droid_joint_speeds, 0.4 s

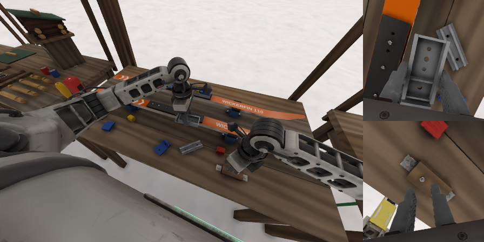R joints 55 34 -78 122 -119 97 27, 316 -88 77, 0 0 -100, 83 -56 0, 22. L joints 49 37 -52 106 -112 99 -27, 422 133 123, 0 -18 -98, -99 -13 2, 43. Torso joints 470. Base. Head 23 52. Camera 110 29 517, 57 24 -78, 39 -92 0

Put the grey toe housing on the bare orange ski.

[0.00, 0.00, 0.00, 0.00, 0.00, 0.00, 0.00, 0.80, 0.05, -0.05, -0.04, -0.05, 0.01, -0.02, -0.23, 0.73, 0.000, 0.000, 0.000, 0.000, 0.00, 0.00]
